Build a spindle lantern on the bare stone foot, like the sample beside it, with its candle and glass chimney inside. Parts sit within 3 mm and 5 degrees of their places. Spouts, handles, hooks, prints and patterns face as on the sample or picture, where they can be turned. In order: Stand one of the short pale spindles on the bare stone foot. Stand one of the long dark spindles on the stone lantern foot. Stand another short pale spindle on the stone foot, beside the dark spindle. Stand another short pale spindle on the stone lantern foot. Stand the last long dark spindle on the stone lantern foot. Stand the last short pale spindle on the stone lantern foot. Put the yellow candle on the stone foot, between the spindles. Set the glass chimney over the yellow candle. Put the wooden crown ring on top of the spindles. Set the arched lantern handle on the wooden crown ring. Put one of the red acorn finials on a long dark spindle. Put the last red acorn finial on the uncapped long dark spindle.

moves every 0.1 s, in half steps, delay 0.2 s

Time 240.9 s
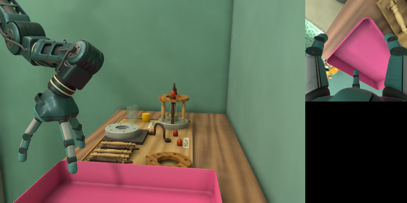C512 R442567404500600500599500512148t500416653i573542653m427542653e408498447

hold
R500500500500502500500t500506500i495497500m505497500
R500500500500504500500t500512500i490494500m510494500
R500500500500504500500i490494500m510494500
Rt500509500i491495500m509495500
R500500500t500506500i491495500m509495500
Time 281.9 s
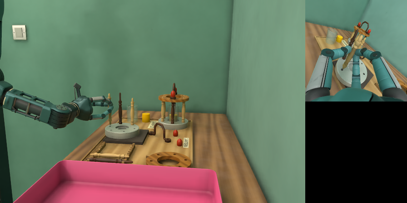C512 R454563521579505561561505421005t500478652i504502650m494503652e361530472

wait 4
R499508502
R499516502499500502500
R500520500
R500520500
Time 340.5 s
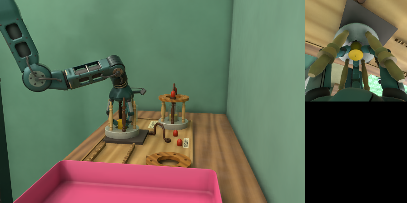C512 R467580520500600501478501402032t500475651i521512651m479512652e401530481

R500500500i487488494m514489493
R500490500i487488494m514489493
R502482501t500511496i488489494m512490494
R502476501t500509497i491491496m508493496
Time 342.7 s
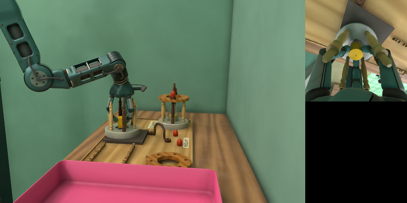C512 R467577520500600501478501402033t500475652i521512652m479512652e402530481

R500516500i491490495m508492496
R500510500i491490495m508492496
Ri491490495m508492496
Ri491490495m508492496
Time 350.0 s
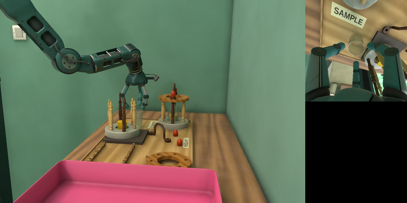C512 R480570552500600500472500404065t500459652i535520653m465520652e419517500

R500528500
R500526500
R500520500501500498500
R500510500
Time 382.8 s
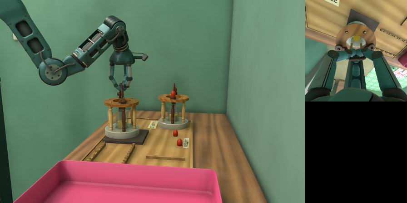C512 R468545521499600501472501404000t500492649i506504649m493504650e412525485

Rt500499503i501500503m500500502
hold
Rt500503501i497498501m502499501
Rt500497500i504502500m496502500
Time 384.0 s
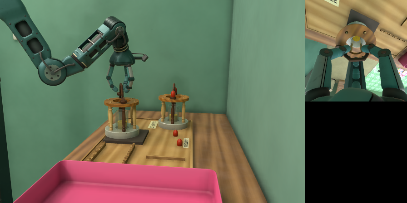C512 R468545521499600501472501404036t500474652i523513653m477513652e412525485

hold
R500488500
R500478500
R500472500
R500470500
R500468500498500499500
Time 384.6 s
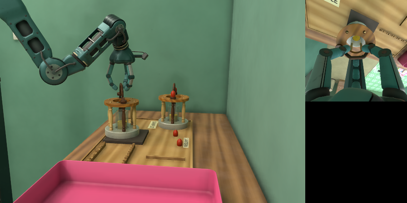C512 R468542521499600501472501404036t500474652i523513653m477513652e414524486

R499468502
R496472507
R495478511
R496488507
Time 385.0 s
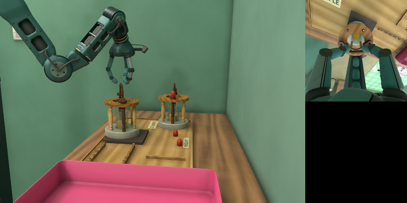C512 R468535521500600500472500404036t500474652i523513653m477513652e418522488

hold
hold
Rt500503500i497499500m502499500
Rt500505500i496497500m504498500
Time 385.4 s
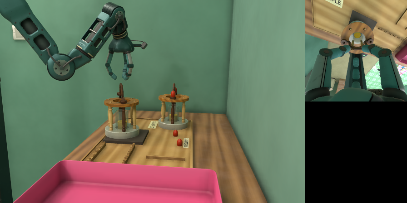C512 R467533522499600500472500404036t500474652i523513653m477513652e418521488

Rt500505500
Rt500505500i495497500m504498500
Rt500505500i495497500m504498500
Rt500505500m504498500
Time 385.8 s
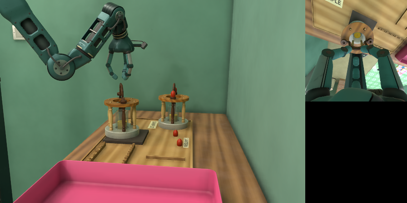C512 R467533522499600500472500404026t500479652i518511653m481511652e418521488

Rt500505500i495497500m504498500
Rt500505500i495497500m504498500
Rt500505500i495497500m504498500
Rt500505500i495497500m504498500
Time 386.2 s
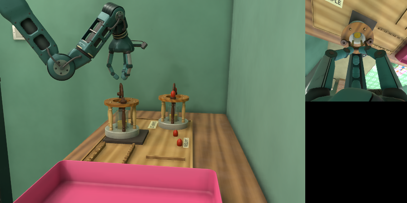C512 R467533522499600500472500404015t500485652i513508653m485509652e418521488

Rt500505500i495497500m504498500
Rt500505500i495497500m504498500
Rt500505500i495497499m504498500
Rt500505500i496498499m504498500
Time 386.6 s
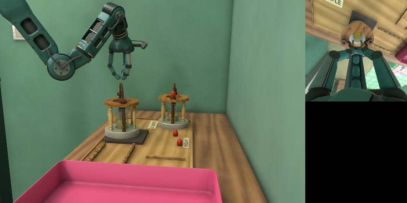C512 R467533522499600500472500404004t500491653i508504653m489506652e418521488

Rm504497500
Rt500503499m505497500
Rt500504498i496497498m503498499
Rt500506497i493496496m505497497
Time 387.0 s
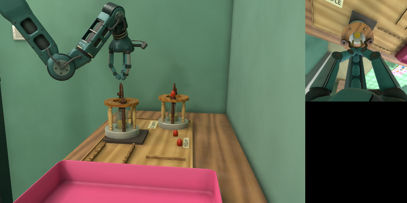C512 R467533522499600500472500404000t500493654i507504654m492505654e418521488

hold
Rt500506497i492496496
R500506500m505497497
R500512500
R500516500i493496496
R500516500t500505497
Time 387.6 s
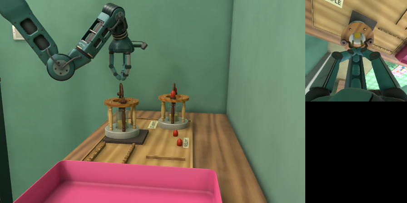C512 R467534522499600500472500404000t500493654i507504654m493504653e418522488

R500516500
R500516500i494496496
R500518500m505497497
R500524500500500500500
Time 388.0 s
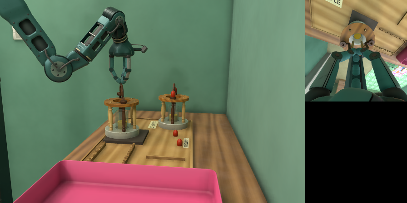C512 R467537522500600500472500404000t500493653i507504653m492505653e416523487

R500530500
R500532500i495497498
R501526498t500507496i491495495m510494495
hold
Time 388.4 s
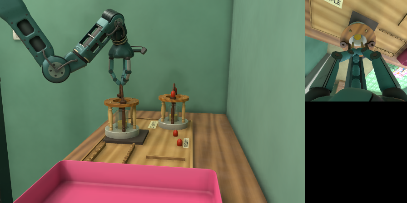C512 R467539523501600501472501404001t500494653i508505654m491505653e415524487

Rt500507497
Rt500508497i489494495
R499512496
R499502496i489493494
R499488496
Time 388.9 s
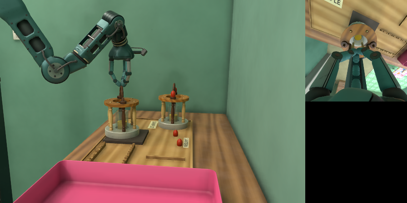C512 R467540523501600501472501404000t500494653i508504654m491505653e414524487

R503472497500502500500t500502498i494497496m505497497
R510464494500504500500t500490500i505503498m495503499
R529480485500510500500t500484500i513508499m487507500
R554500475500516500500t500483499i514508499m487508500
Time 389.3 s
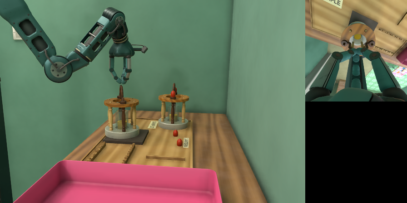C512 R468535522500600501471501404001t500492653i507504653m492505652e417522488

R576518468500520500500t500489500
R589532461500520500500
R592538458500520500500t500498500
R590540457498520499500
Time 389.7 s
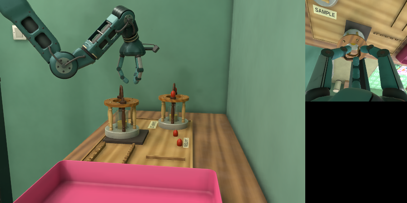C512 R483538515499600501458500409031t500476653i521512652m479512652e424519485

R587544459499520498500
R587546459501522498500
R587548459501522498500
R587552459499522496500
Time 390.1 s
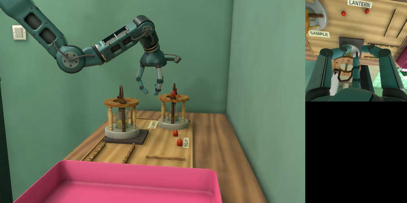C512 R502548506498600500444499417033t500475652i521512652m479512652e432513481

R580554461499524496500
R573552467501524498500
R549544478501520498500
R528532487501514498500
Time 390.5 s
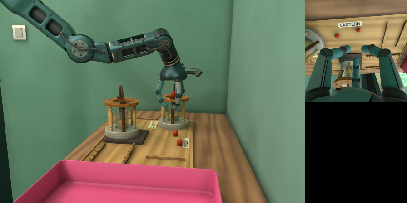C512 R520559497499600500430499428033t500475652i521512652m479512652e442502478

R512518495501508498500
hold
hold
hold
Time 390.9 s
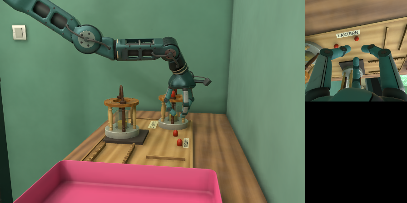C512 R524564495499600501426500433033t500475652i521512652m479512652e445499478

hold
R500508500e498508501
R500522500e498524499
R500538500e500538500
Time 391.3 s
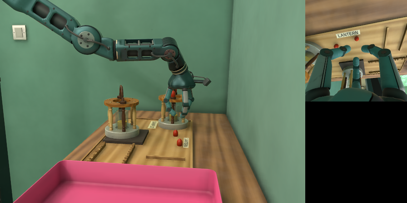C512 R524564495500600501426500433033t500475652i521512652m479512652e445500478

R500550500e500544500
R502554501e502542501
R500550500e500542500
R500544500e500542500
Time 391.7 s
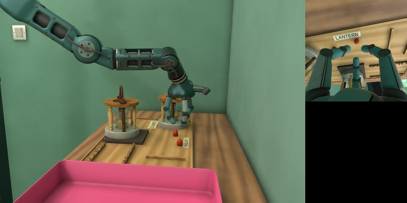C512 R523575495499600501426500433033t500475652i521512652m479512652e445508478

R500538500e498544499
R500526500e498544501
hold
hold
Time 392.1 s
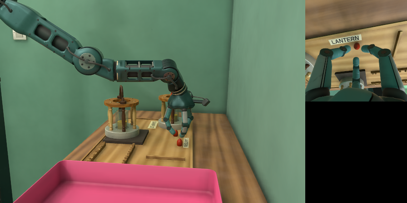C512 R524583495500600501426500433033t500475652i521512652m479512652e445518478

hold
hold
hold
R499510498498500499500
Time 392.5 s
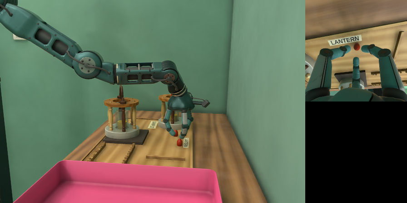C512 R523583495500600501426500433033t500475652i521512652m479512652e445518478

R499520498
R499526498
R501528498
R498526499
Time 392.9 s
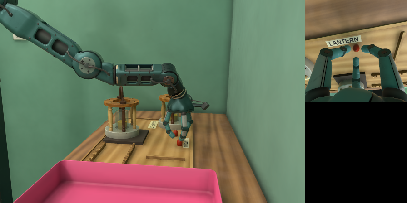C512 R523587495500600500426500433033t500475652i521512652m479512652e445518478

R498520499
R500512500
R500504500501502498500
hold
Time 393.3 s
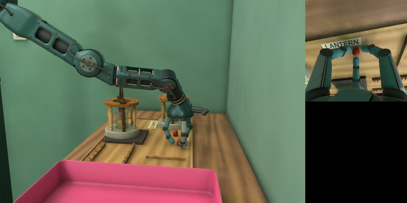C512 R523591495500600500426500433033t500475652i521512652m479512652e446517478

R500500500500500500500t500503500i498499500m502499500
Rt500505500i496498500m504498500
hold
Rt500505500i496498500m504498500
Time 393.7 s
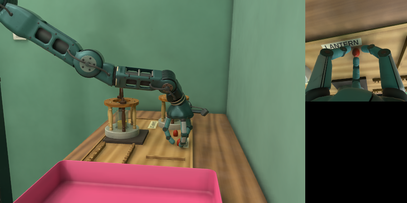C512 R523591495500600500425500434029t500477652i520512652m480512652e446517478

Rt500505500i496498500m504498500
Rt500505500i496498500m504498500
Rt500505500i496498500m504498500
Rt500503500i496498500m504498500
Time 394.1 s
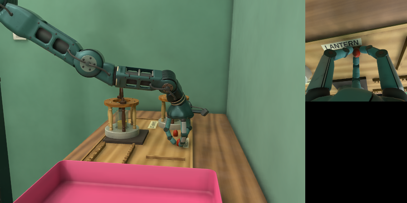C512 R523591495500600500425500434019t500483652i516509652m484509652e446517478

Rt500505497i493496496m507496496
Rt500515491i480489487m520489487
Rt500524485i470483477m530483477
Rt500525484i469482475m532482475
Ri470483476
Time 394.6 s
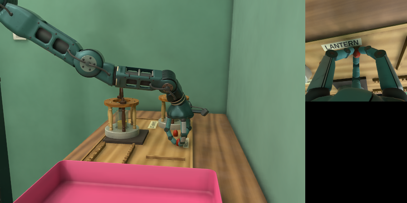C512 R523591495500600500425500434014t500486651i513508651m486508652e446517478

Ri470483477
Rt500523486m532482475
hold
hold
R500496500
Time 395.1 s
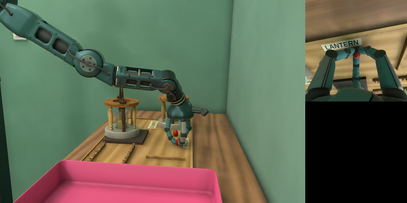C512 R523591495500600500425500434013t500487651i513507651m486508652e446517478

R500482500e500482500
R498466499e500466500
R498454499e498458499
R498454499e498458499
R500462500e502456501
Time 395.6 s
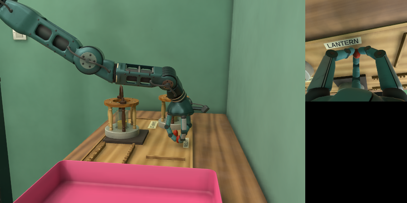C512 R523586495500600500425500434013t500487651i513507651m486508652e446512478

R500476500e502466501
hold
hold
hold
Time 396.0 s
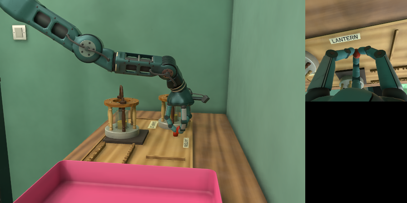C512 R523579495500600500425500434013t500487651i513507651m486508652e446505478

Ri470484477m532481474
Ri470484477
R499492502500498500500i470484477
R494478507500492500500i470484477
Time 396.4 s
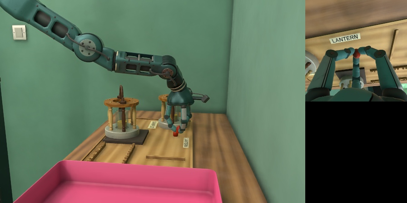C512 R523579495500600500425500434013t500487651i513507651m486508652e446505478

R483460516500484500500i470484478
R467442531500476500500i470484478
R454432542500472500500i470485478
R442430549499472502500i470485477
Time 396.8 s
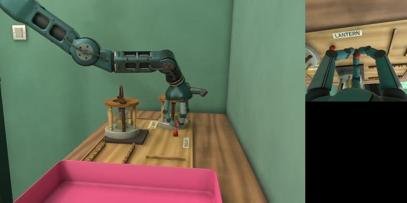C512 R520570499501600500433500425013t500487651i513507651m486508652e442510479

R434432553499470502500i470485477
R431436557499470502500i470485477
R430442556499470502500i470485477
R427444557501470502500i470485477
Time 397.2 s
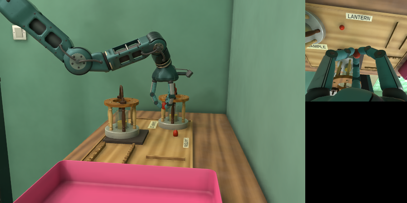C512 R506556510501600500451500413013t500487651i513507651m486508652e435517483

R423450556501470502500i470485477m532481473
R421454556499470502500i470485477
R417460557499468502500i470485477
R413466556501466502500i470485477m532482474
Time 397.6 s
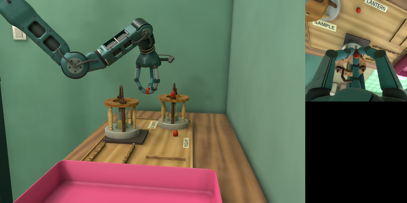C512 R489544522501600500472500404013t500487651i513507651m486508652e430520489

R411482549501466504500i470485477
R412504537499468502500i470485478
R427518524499472502500i470485478
R452526510499480502500i470485478
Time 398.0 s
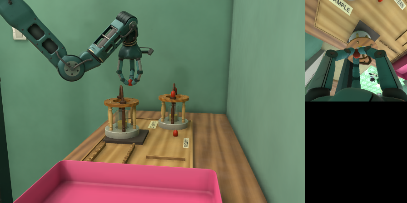C512 R470541533501600500497500400013t500487651i513507651m486508652e423524494

R475522500501490502500i470485478
R490512497i470485478
Ri470486478
R502500501t499522487i470486478
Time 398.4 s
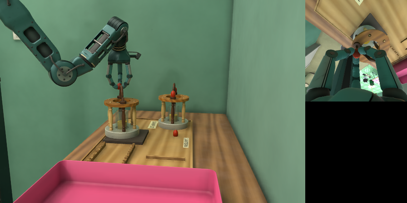C512 R463545534500600500507500400013t500487651i513507651m486508652e418527493

Rt499522487i470486478
Rt499522487i470486478
Rt499522487i469486478m532481473
Rt499522487i469486478
Rt499522487i469486478
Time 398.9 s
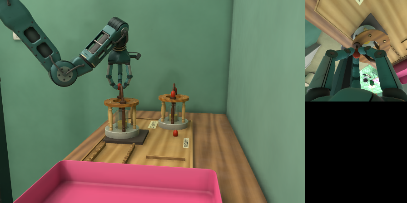C512 R463545534500600500507500400013t500487651i513507651m486508652e418527493

Rt499522487i469486478
Rt499522487i469486478
R500504500t499522487i469486478
R500512500499500498500t499522487i469486478
R501518498t499522487i469486478
R499518498t499522487i469486478
R500518500t499522487i469486478
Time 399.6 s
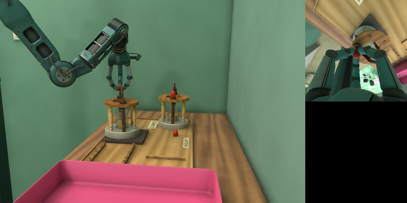C512 R464547534501600500507500400013t500487651i513507651m486508652e417528493

R500518500t499522487i469486478
R500518500t499522487i469486478
R500520500t499522487i469486478
R498520499t499522487i469486478
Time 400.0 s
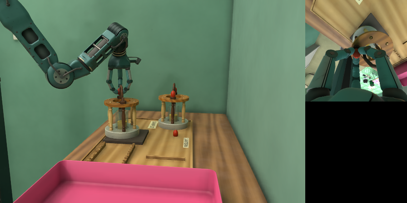C512 R464551534501600500507500400013t500487651i513507651m486508651e415529492

R498520499t499522487i469486478
R498522499t499522487i469486478
R498522499t500524485i470483477m531482477
hold
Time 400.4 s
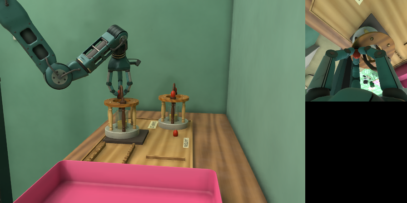C512 R464552534502600500506500400013t500487651i513507651m486508651e414530491

hold
R498512499
R498502499t500518490i477487484m524486484
R500502500t500506497i491495496m509495496
Rt500499500i500500501m501500500
Rt500499500i501501500m500500499
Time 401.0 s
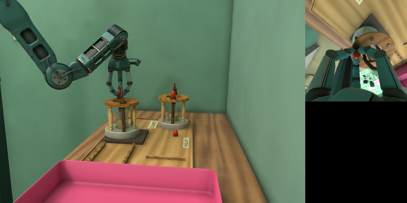C512 R464552534501600500506500400013t500487651i513507651m486508651e415530492

Rt500499499i501501499m499500499
Rt500498499i501501499m499501499
Rt500494500i504503500m495503500
Rt500491501i506504501m494504501
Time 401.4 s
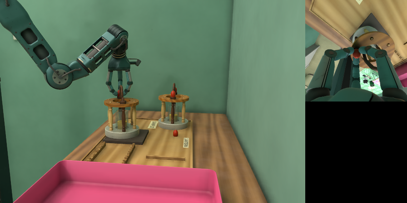C512 R464552534501600500506500400018t500484651i515509651m484509651e415530492

hold
Rt500496501m498501501
Rt500499501
hold
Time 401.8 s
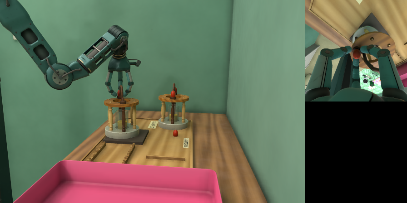C512 R463552534501600500507500400032t500476652i521512652m478512652e414530491

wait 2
R500484500
R500470500
R500464500500504500500
R504466501500510500500
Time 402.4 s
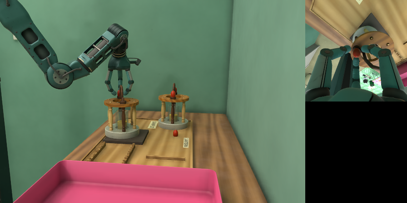C512 R464549534501600500507500400032t500475652i521512652m479512652e416529492

R516470502500518500500
R529476499500526500500
R549484494500534500500
R567494491500536500500
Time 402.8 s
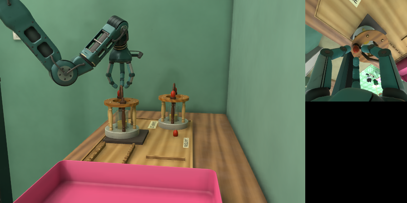C512 R467542534501600500493500400032t500475652i521512652m479512652e420526494

R580506488500538500500
R585516485500538500500
R589522484501536498500
R594528481501536498500
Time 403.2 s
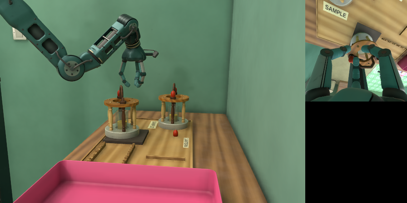C512 R483543531499600499465499406032t500475652i521512652m479512652e427521494

R594536479501538498500
R594542479501538498500
R590550480501536498500
R584556481501536496500
